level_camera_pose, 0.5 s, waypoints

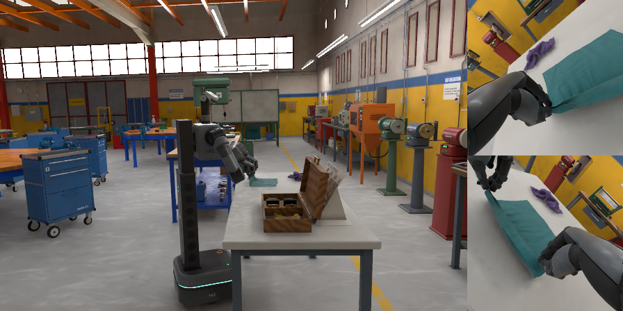R 104 548 2586, 2 100 1, 97 -2 25, 0, tips 17 47 121, 24 54 125, 6 49 122, -14 43 57. L 145 552 2820, 2 100 0, -100 2 -1, 0, tips 17 -41 122, 24 -55 124, 6 -53 123, -14 -43 56. Base. Camera 1429, 0 15 99, 100 3 0
R526637897502600501597498525000t500500500i500500500m500500500r500500500 L536638955502600500400502499000t500500500i500500500m500500500r500500500 B500500500

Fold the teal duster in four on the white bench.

R537631895502600501596498526000t503517492i499485494m500494496r500499501 L546633953t504479490i499512495m500510495r500500501
